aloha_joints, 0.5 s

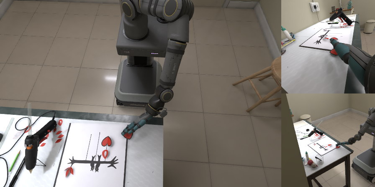R joints -51 63 -38 93 -66 23 -156, 627 73 737, 79 13 -60, 9 -99 -9, 25, tips 46 87 63, 23 121 81, 2 128 87. Torso joints 441. Camera 735 83 1410, -43 -4 -90, -7 100 -1
[-0.886, 1.093, -0.665, 1.620, -1.157, 0.399, -2.719, 0.31, 0.046, 0.087, 0.063, 0.023, 0.121, 0.081, 0.002, 0.128, 0.087, 0.441]

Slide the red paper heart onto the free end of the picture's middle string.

[-0.876, 1.077, -0.630, 1.585, -1.105, 0.438, -2.778, 0.31, 0.047, 0.087, 0.063, 0.022, 0.121, 0.081, 0.001, 0.130, 0.085, 0.441]
